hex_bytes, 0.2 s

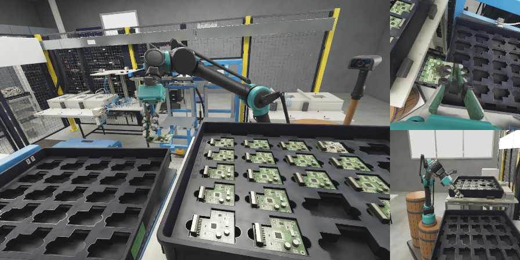R -165 251 514, -6 78 -62, -99 1 11, 10. Camera 1583, -2 44 90, 100 6 0

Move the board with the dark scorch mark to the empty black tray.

6699A68848067FA7D6FFF
